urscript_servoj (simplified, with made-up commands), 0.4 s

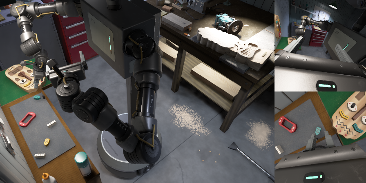R joints 80 47 -112 124 -67 -49 -2, 461 -324 113, 43 -12 -89, -26 -97 0, 30. L joints 55 47 -21 126 -50 47 -83, 359 131 549, -35 -94 -7, -93 34 12, 110. Torso joints 817. Base. Camera 534 790 1056, -42 -53 -74, -79 61 0
right: servoj([1.3891, 0.8194, -1.9626, 2.1580, -1.1729, -0.8521, -0.0337])
right: rq_move(185)
left: servoj([0.9672, 0.8138, -0.3721, 2.2022, -0.8650, 0.8128, -1.4478])
left: rq_move(0)
set_torso([0.817])
set_base([0.000, 0.000, 0.0000])

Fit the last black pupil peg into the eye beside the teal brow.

right: servoj([1.3051, 0.7735, -1.9527, 2.1207, -1.0701, -0.9033, -0.2023])
left: servoj([0.9663, 0.8145, -0.3718, 2.2022, -0.8647, 0.8133, -1.4484])
set_base([0.000, 0.000, 0.0001])
